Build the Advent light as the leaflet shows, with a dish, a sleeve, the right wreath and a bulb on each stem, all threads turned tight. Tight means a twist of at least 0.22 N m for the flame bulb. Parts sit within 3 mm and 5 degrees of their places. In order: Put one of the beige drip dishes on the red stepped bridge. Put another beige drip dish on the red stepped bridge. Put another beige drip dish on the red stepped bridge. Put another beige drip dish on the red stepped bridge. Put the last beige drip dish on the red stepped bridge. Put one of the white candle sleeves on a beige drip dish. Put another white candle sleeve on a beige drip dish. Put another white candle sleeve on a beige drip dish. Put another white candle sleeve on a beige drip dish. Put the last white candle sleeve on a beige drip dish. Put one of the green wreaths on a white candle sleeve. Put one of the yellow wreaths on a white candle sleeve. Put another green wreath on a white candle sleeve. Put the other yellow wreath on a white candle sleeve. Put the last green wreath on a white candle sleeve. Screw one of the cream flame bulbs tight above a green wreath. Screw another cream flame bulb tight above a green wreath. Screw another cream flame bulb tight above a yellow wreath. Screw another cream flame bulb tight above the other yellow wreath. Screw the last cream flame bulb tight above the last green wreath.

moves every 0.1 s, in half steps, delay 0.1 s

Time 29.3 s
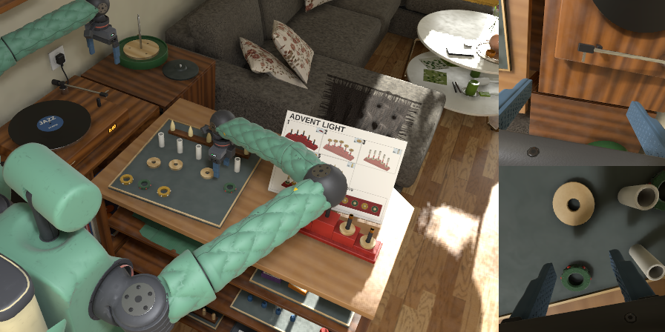C543 R493823590500600500547500588062e563736485 L382768679500600500413500550110e294739591

R448516532
R463514519
R484506506
hold
hold
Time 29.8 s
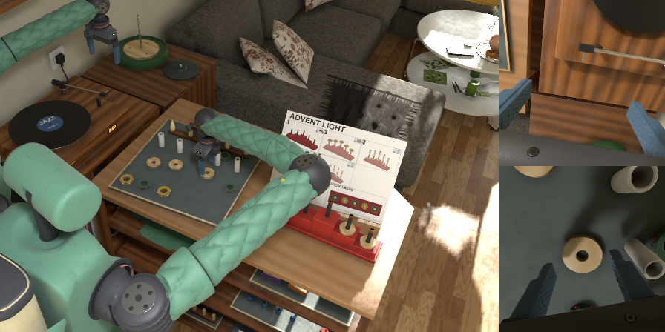C543 R483827596500600500547500588062e555738497 L382768679500600500413500550110e294739591

hold
hold
hold
R503498497
hold
hold
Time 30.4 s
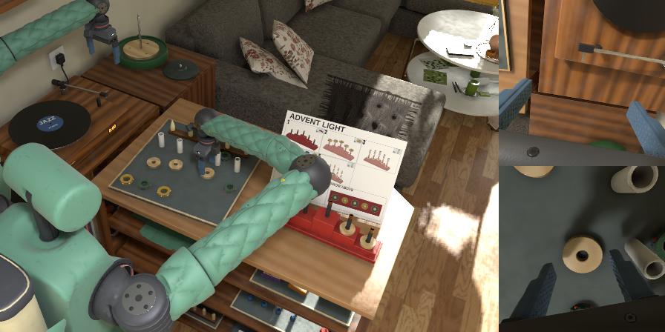C543 R483828596500600500547500589062e555739497 L382768679500600500413500550110e294739591

hold
R502516496
R503534497
R502536499
R500526497
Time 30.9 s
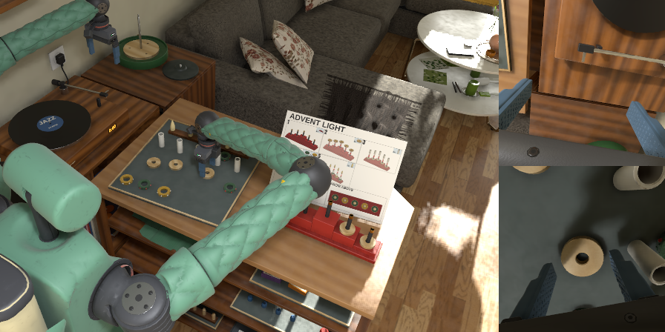C543 R483832596500600500547500589062e555741497 L382768679500600500413500550110e294739591

R499514496
R500502497
hold
R500496497500500500479
hold
